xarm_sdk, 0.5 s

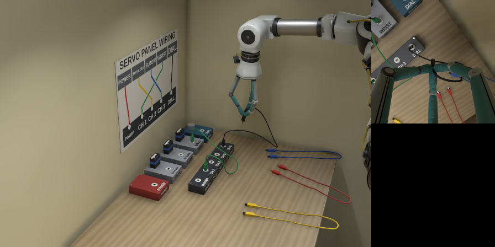R 478 -632 927, 2 -9 -100, -99 -16 0, 1, tips 0 -7 200, 7 3 199, -5 3 198. Base. Camera 384 760 1587, 19 -87 -46, -98 -22 1
arm.set_servo_cartesian([477.8, -631.9, 927.0, -179.9, -5.5, -80.9])
arm.set_gripper_position(3)
arm.move_thumb(0.0, -7.0, 199.5)
arm.move_index(6.7, 3.4, 199.2)
arm.move_middle(-4.9, 2.5, 198.5)
base.move(0.0, 0.0, 0.0)

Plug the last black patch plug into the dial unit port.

arm.set_servo_cartesian([476.3, -633.5, 927.3, -179.8, -5.4, -80.9])
arm.set_gripper_position(4)
arm.move_thumb(0.0, 5.6, 194.8)
arm.move_index(-3.3, -7.4, 194.1)
arm.move_middle(4.6, -4.9, 193.7)
base.move(42.4, -28.6, -0.1)
